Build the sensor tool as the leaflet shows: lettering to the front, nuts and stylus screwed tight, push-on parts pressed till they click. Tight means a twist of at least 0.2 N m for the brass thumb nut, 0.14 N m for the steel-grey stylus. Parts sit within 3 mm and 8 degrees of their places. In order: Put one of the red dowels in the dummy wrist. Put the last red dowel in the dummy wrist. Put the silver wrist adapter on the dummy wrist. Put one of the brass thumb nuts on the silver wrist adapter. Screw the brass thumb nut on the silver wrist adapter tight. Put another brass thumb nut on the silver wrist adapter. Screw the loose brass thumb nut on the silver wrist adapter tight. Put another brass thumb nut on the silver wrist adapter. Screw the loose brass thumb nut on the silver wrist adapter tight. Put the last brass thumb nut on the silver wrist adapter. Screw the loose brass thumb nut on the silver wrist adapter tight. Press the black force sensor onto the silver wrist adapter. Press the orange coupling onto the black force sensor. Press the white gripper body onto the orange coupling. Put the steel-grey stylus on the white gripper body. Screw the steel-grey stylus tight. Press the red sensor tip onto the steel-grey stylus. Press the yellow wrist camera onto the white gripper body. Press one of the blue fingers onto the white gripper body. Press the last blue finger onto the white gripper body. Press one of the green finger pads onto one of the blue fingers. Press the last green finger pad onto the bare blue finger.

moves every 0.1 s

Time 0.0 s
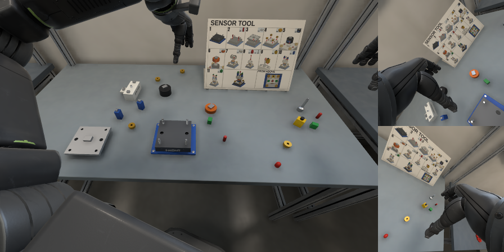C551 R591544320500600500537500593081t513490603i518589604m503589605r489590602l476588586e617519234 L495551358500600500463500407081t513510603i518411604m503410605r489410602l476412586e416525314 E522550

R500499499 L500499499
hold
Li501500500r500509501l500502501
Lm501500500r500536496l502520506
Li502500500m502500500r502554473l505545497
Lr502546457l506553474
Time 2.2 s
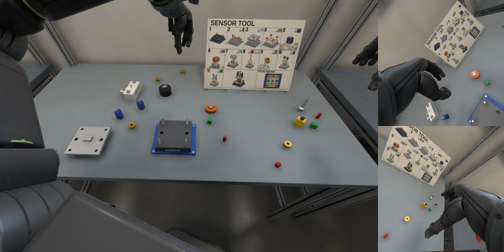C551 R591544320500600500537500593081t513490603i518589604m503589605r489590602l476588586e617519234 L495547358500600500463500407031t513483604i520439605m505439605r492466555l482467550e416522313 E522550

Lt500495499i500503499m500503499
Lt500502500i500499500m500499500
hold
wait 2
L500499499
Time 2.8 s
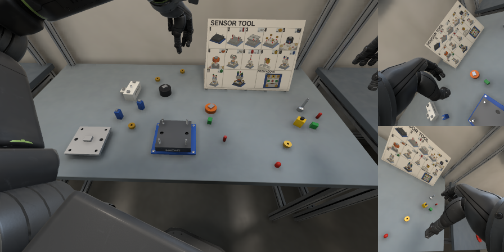C551 R591544320500600500537500593081t513490603i518589604m503589605r489590602l476588586e617519234 L495547357500600500464500407030t513482604i520440605m505440605r492466555l482467550e416522313 E522550

R500497499 L500497499
R500491499e500492501 L500491499e501491500
R500482499e500483501 L500482499e501482500
R499472499e499474501 L500472499e501474500
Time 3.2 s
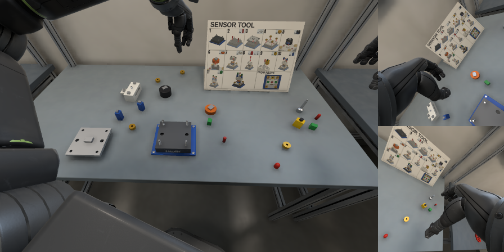C551 R591544320500600500537500593081t513490603i518589604m503589605r489590602l476588586e617520234 L495547357500600500463500407030t513482604i520440605m505440605r492466555l482467550e416523313 E522550

R499466498e499471502 L499466498e502471500
R499467498e499471502 L499467498e502471501
R499467499e499471502 L499468499e502471501
R499471499e500472501 L500471499e501472501
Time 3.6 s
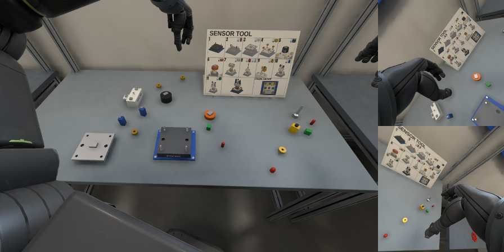C551 R591542320500600500537500593081t513490603i518589604m503589605r489590602l476588586e617519234 L495545357500600500463500407030t513482604i520440605m505440605r492466555l482467550e417521313 E522550

R500472499e500472501 L500472499e501472501
R500472499e500472501 L500472499e501471501
R500475499e501472500 L499475499e500472501
R499481499e501478500 L499481499e500478501
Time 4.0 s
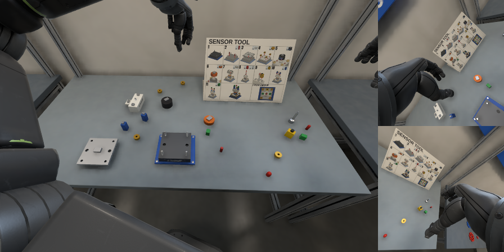C551 R591543320500600500537500593081t513490603i518589604m503589605r489590602l476588586e617520234 L495546357500600500463500407030t513482604i520440605m505440605r492466555l482467550e416523313 E522550

hold
hold
L500498499
hold
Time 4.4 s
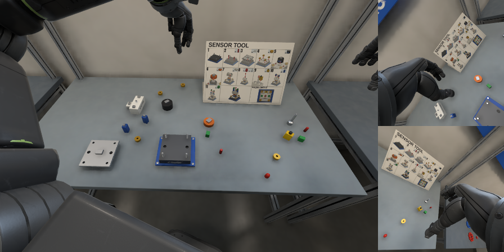C551 R591544320500600500537500593081t513490603i518589604m503589605r489590602l476588586e617519234 L495547357500600500464500407030t513482604i520440605m505440605r492466555l482467550e416522313 E522550

hold
R500499498
hold
B500499504
B500496516
B500492533
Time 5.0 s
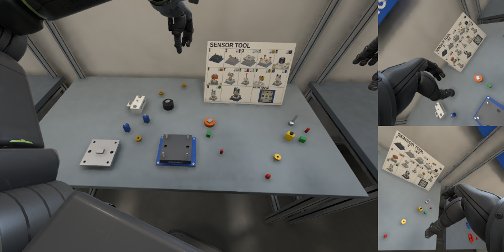C551 R591544320500600500537500593081t513490603i518589604m503589605r489590602l476588586e618519233 L495547357500600500463500407030t513482604i520440605m505440605r492466555l482467550e416522313 E522550

B500488550
B500485562
B500483568
B500483569
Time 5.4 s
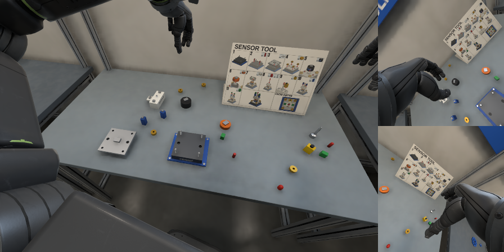C551 R591544320500600500537500593081t513490603i518589604m503589605r489590602l476588586e618519233 L495547357500600500464500407030t513482604i520440605m505440605r492466555l482467550e416522313 E522550

B500485564
B500487555
B499490540
B499494523
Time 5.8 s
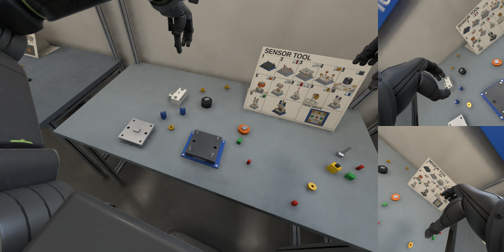C551 R591544320500600500537501593081t513490603i518589604m503589605r489590602l476588586e617519233 L495547357500600500463500407030t513482604i520440605m505440605r492466555l482467550e416522313 E522550

hold
hold
hold
hold
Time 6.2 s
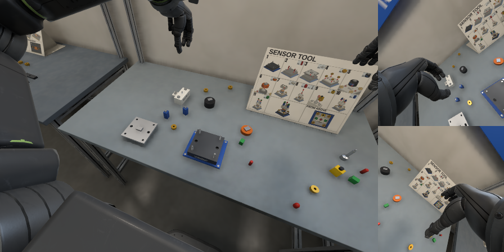C551 R591544320500600500537500593081t513490603i518589604m503589605r489590602l476588586e617519234 L495547357500600500463500407030t513482604i520440605m505440605r492466555l482467550e416522313 E522550

hold
hold
L507504494e504495500
L516511489500501500500e508491500
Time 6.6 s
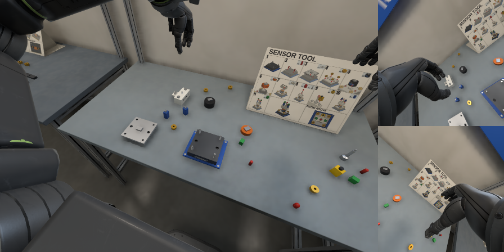C551 R591544320500600500537500593081t513490603i518589604m503589605r489590602l476588586e618519234 L496548357500600500463500407030t513482604i520440605m505440605r492466555l482467550e416522313 E522550

L527524482500502500500e514484500
L535535477500503500500e521481501
L540544474500504500500e526484505
L542549473500504500500e531492510
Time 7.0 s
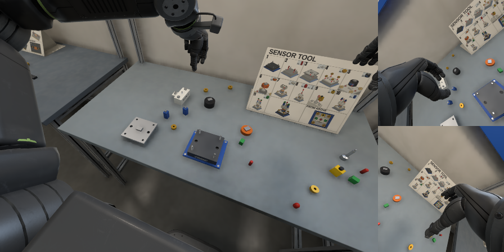C551 R591544320500600500537500593081t513490603i518589604m503589605r489590602l476588586e617519234 L507558351499600500461500408030t513482604i520440605m505440605r492466555l482467550e422517313 E522550

L542552472500504500500
L542553472500503499500
L542553472500503499500
L542553472500504499500
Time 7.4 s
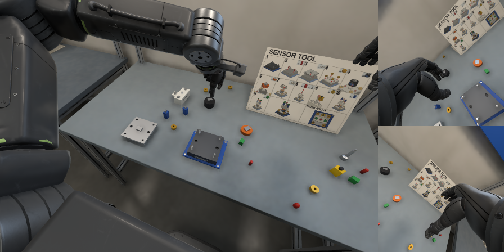C551 R591544320500600500537500593081t513490603i518589604m503589605r489590602l476588586e617519234 L520575342499600500457500409030t513482604i520440605m505440605r492466555l482467550e433517318 E522550

L542553473500504499500e549515516
L541553473500504499500e551518514
L541553473500504499500e553521512
L541554473e554526510
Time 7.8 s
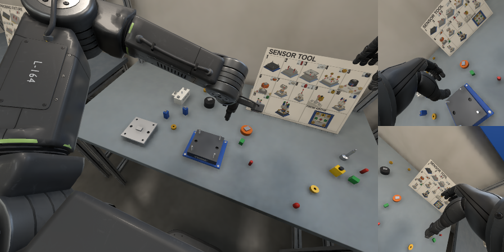C551 R591544320500600500537500593081t513490603i518589604m503589605r489590602l476588586e617519234 L534592334499600500454500411030t513482604i520440605m505440605r492466555l482467550e449522323 E522550

L540554474500503499500e555530507
L540555474500503499500
L540555474500504499500
L539555474500504499500
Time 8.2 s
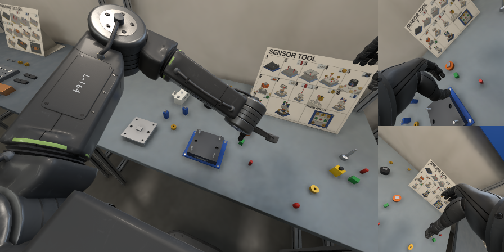C551 R591544320500600500537500593081t513490603i518589604m503589605r489590602l476588586e617519233 L545607327500600500451500413030t513482604i520440605m505440605r492466555l482467550e466532324 E522550

L538555475
L536554477500503499500
L530548481
L522540485501502499500
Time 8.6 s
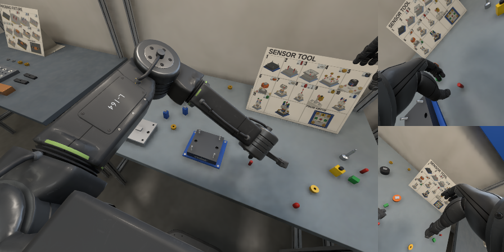C551 R591544320500600500537500593081t513490603i518589604m503589605r489590602l476588586e617519234 L557624320500600499448499414030t513482604i520440605m505440605r492466555l482467550e480545322 E522550

L513526491
hold
hold
L499501499
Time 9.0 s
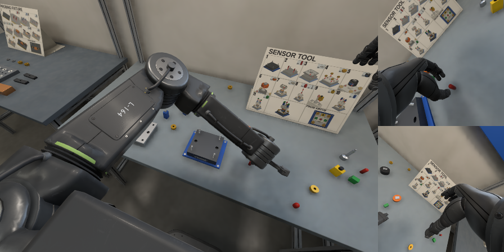C551 R591544320500600500537500593081t513490603i518589604m503589605r489590602l476588586e617519234 L560631318500600500447500415030t513482604i520440605m505440605r492466555l482467550e484551321 E522550

L499500500500500500500
hold
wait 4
L498499500
L497499500
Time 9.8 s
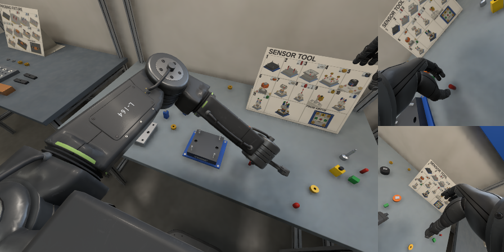C551 R591544320500600500537500593081t513490603i518589604m503589605r489590602l476588586e617519234 L560631318500600500447500415030t513482604i520440605m505440605r492466555l482467550e484551321 E522550

hold
L498499500
hold
hold
L499510501e499512500
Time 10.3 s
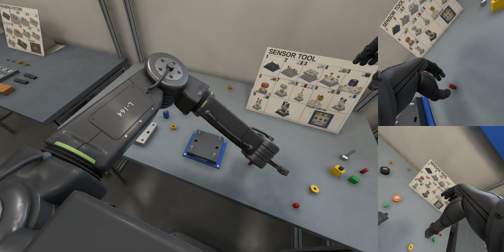C551 R591544320500600500537500593081t513490603i518589604m503589605r489590602l476588586e617519234 L560631318500600500447500415030t513482604i520440605m505440605r492466555l482467550e484551321 E522550

L499521502e497525500
L499528502e497530499
L499527501
L499519500
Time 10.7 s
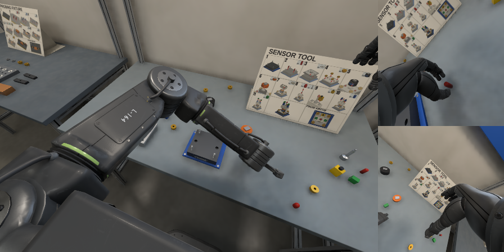C551 R591544320500600500537500593081t513490603i518589604m503589605r489590602l476588586e617519234 L560638319500600500447500415030t513482604i520440605m505440605r492466555l482467550e484559321 E522550

hold
hold
hold
hold
L499500499500501500500t500498500i500502500m500502500
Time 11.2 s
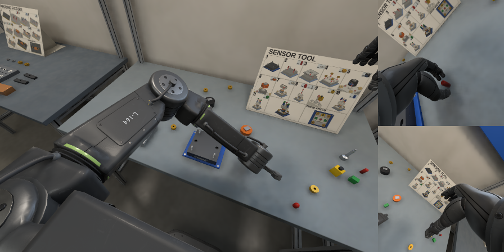C551 R591544320500600500537500593081t513490603i518589604m503589605r489590602l476588586e617519234 L560641319500600500447500415030t513482604i520440605m505440605r492466555l482467550e484561320 E522550

Lt500496500i500504500m500504500e495507501
hold
L498499499500499500500t500496500i500504500m500504500e493511501
Lt500497500i500504500m500504500
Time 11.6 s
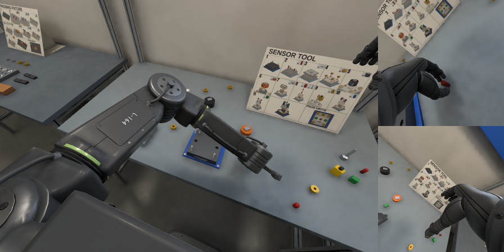C551 R591544320500600500537500593081t513490603i518589604m503589605r489590602l476588586e617519234 L560641319500600500447500415021t513478604i520444605m505444605r492466555l482467550e483563321 E522550

Lt500497500i500504500m500504500
L499499500t500497500i500504500m500504500
Lt500497500i500504500m500504500
Lt500497500i500504500m500504500
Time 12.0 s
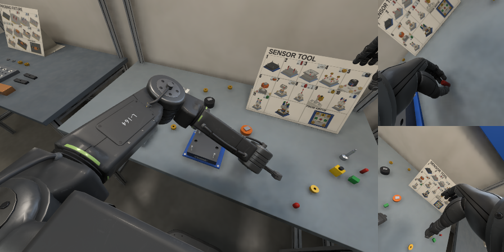C551 R591544320500600500537500593081t513490603i518589604m503589605r489590602l476588586e617519234 L560641319500600500448500415013t513475604i520449605m505449605r492466555l482467550e482564321 E522550

Lt500497500i500504500m500504500
L499499500500501499500t500496500i500504500m500504500
Li500504500m500504500
Lm500504500
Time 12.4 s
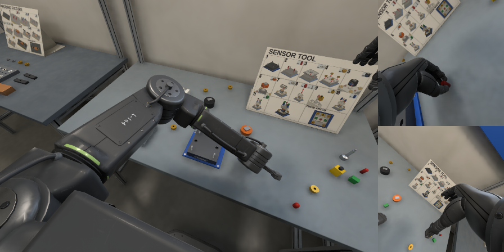C551 R591544320500600500537500593081t513490603i518589604m503589605r489590602l476588586e617519234 L560641319500600500447500415007t513472605i520452606m505453605r492466555l482467550e482564321 E522550

L499500499500500500500t500501500i500499500m500505500
Lt500497499i500502499m500500499
L499500499t500492498i499504499m500501499r500500499
Lt500490497i499505498m500502498r500500497l500500498
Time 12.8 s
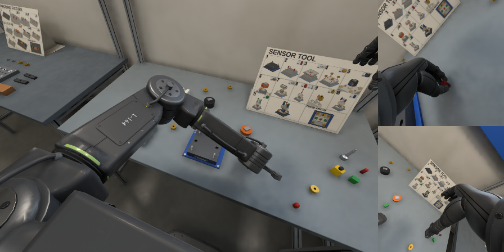C551 R591544320500600500537500593081t513490603i518589604m503589605r489590602l476588586e617519234 L560641319500600500447500415005t513472604i520453606m505454605r492466555l482467550e482564321 E522550

hold
L496495500t501492498i499506498m500504498
L493487502500501500500r500500498l501500498
L483478506501503500500r500500498
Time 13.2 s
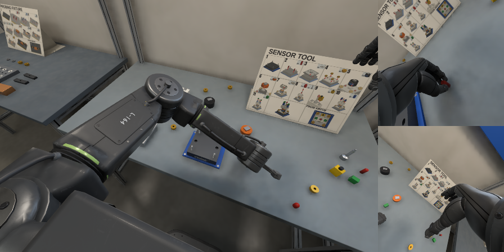C551 R591544320500600500537500593081t513490603i518589604m503589605r489590602l476588586e617519234 L559639319500600500447500415004t512471604i521453605m506455605r492466552l482467547e481563321 E522550

L470473512501506499500t502492498r500500498l501500498
L456472517501508499500e451472518
L447473522501510499500t502491497i498506498m499504498r500500498l500500498e440472517
Re500500500 L441474524502510499500t502489496i498507497r500500498e434471513
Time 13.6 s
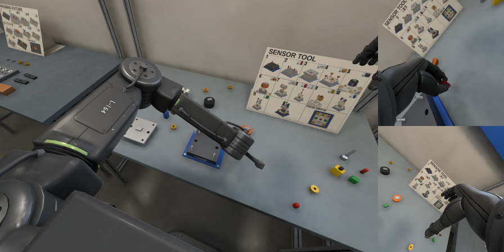C551 R591544320500600500537500593081t513490603i518589604m503589605r489590602l476588586e617519234 L549632324501600501441502419004t513471604i521453606m505455604r492466550l483467545e468556326 E522550

L438477525502511498500e427473508
L437480525502511498500i498508497r500499498l500499499
L436483525501512498500
L436487525501512499500t502490497l500499499
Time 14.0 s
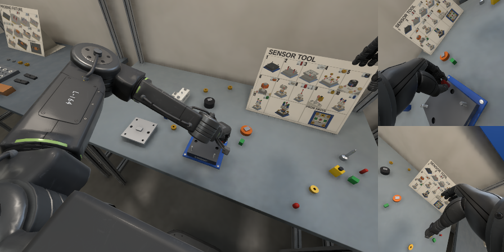C551 R591544320500600500537500593081t513490603i518589604m503589605r489590602l476588586e617519233 L528625333504600504430505428003t513470604i520452606m505456604r492466548l482466544e446549328 E522550

L435491525501512499500
L440500524501511499500
L449511520501509499500e446506482
L463518514501506499500
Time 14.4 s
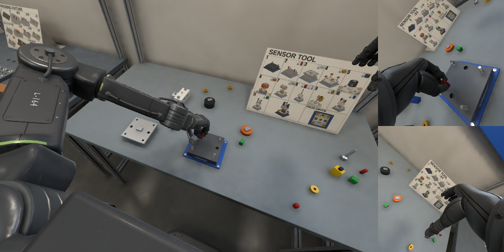C551 R591544320500600500537500593081t513490603i518589604m503589605r489590602l476588586e618519233 L512625340505600504423507436003t513470604i520452606m505457604r492466548l482466543e424547323 E522550

L479521508i498510496m500501500r500499499l500499499
L490517503
L497511500
hold
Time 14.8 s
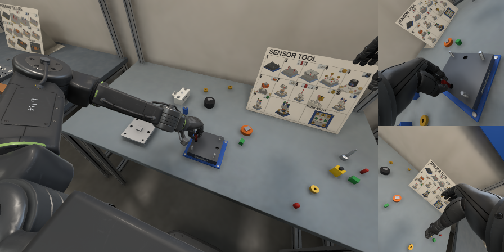C551 R591544320500600500537500593081t513490603i518589604m503589605r489590602l476588586e617519233 L506630342506600504421508439003t513470604i521453606m505456604r492465547l482465542e420551321 E522550

hold
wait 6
L501499499
hold
hold
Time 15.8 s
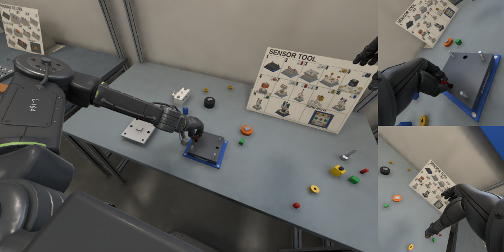C551 R591544320500600500537500593081t513490603i518589604m503589605r489590602l476588586e617519233 L506630342506600505422508438003t513470604i521453606m505456604r492465547l482465542e420551321 E522550

hold
hold
L500500498496500499500
L500501498493500499500
L500501499i497511496r499499500e502499502
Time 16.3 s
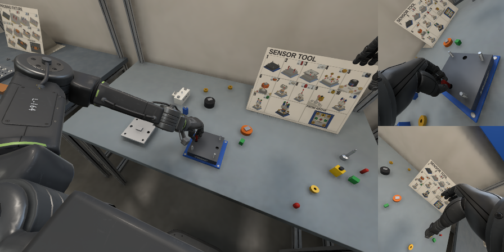C551 R591544320500600500537500593081t513490603i518589604m503589605r489590602l476588586e617519233 L507631342507600502422506438003t513470604i521453606m505456604r492465547l482465542e420551321 E522550

L500501499e501503500
L500502500e498506499
L500502499
L500503499
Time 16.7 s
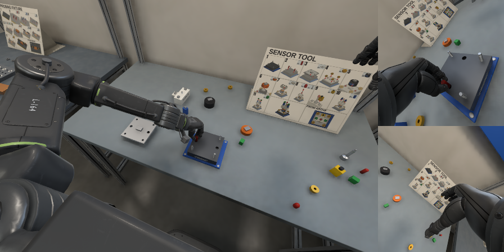C551 R591544320500600500537500593081t513490603i518589604m503589605r489590602l476588586e617519233 L507632342507600498422504438003t512470604i521453606m505457604r491464547l482465542e420552321 E522550

L500503499t503490497m501500501
L500504499
hold
L499502499
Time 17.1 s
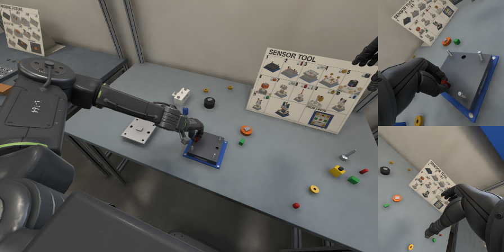C551 R591544320500600500537500593081t513490603i518589604m503589605r489590602l476588586e617519233 L507633342507600498422504438003t513470604i521453606m505457605r491464547l482465542e420553321 E522550

hold
hold
L500501499
L500501500
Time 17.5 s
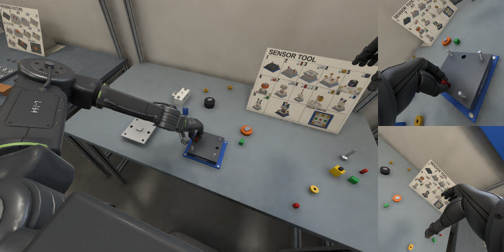C551 R591544320500600500537500593081t513490603i518589604m503589605r489590602l476588586e618519233 L507633342507600498422504438003t513470604i521453606m505456605r491464547l482465542e420553321 E522550

hold
L499501499
Lt503491497i497509496
L498499498
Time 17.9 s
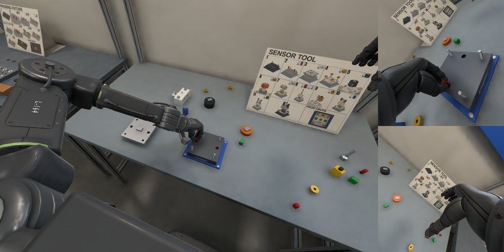C551 R591544320500600500537500593081t513490603i518589604m503589605r489590602l476588586e617519233 L507633342507600498422504438003t513470604i521453606m505456605r491464547l482465542e420553321 E522550

L499499497
hold
L500499497t501493498i499508497m500499500
L501500497
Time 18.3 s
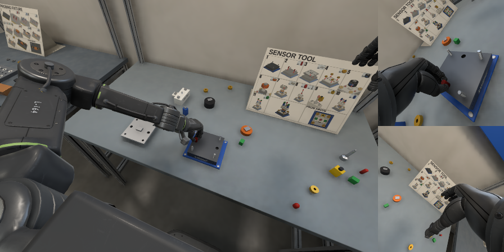C551 R591544320500600500537500593081t513490603i518589604m503589605r489590602l476588586e617519233 L506633341507600498422504438003t514471604i520452606m505457605r491464547l482465542e420553320 E522550

L502500497t501491497i498510496m500500499
L502500498t501493498i497509497
L502500499t502491497i497509496
L501499500t502490497i498510496
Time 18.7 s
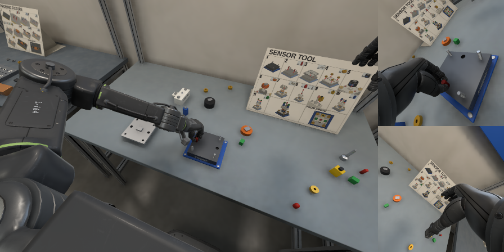C551 R591544320500600500537500593081t513490603i518589604m503589605r489590602l476588586e618519233 L507633341507600499422504438004t513471604i520453606m505456604r491464547l482465542e420554321 E522550

L501499501i498510496
L500499501
L499500500t502491498m500500501
L499500498t502493498i498508497
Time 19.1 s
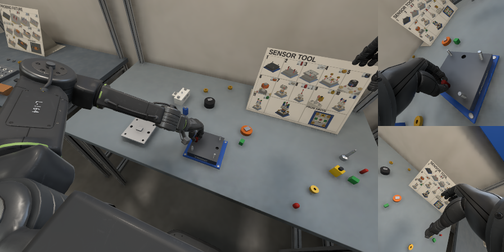C551 R591544320500600500537500593081t513490603i518589604m503589605r489590602l476588586e618519233 L507633342507600498422504438003t513470604i520453606m505456604r491464547l482465542e420553321 E522550

L499501498
Ll500500501
hold
hold
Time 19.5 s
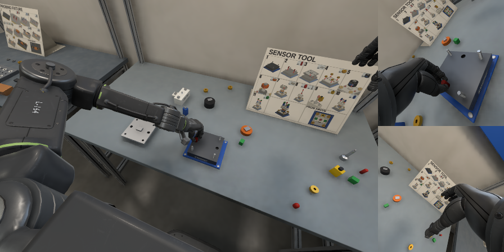C551 R591544320500600500537500593081t513490603i518589604m503589605r489590602l476588586e618519233 L507634342507600498422504438004t513471604i521453606m505456605r491464547l481465543e420554321 E522550

L500502499
L500504499
Lt502492498
Li498509497
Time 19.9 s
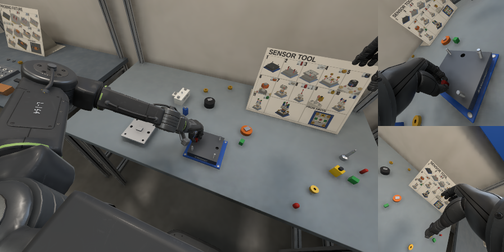C551 R591544320500600500537500593081t513490603i518589604m503589605r489590602l476588586e618519233 L507635342507600498422504438004t513471604i521453606m505456605r491464547l481465543e420555321 E522550

hold
Lt502491497
Lm500500499
Li497509496
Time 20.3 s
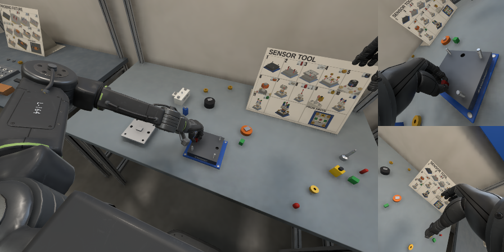C551 R591544320500600500537500593081t513490603i518589604m503589605r489590602l476588586e618519233 L507635342507600498422504438003t513471604i521453606m505456605r491464547l481465543e420555321 E522550

hold
Rr500499500 Lt502491497
Ri501500500m501500500r500483501l501493503
Ri502500500r501456489l503469505
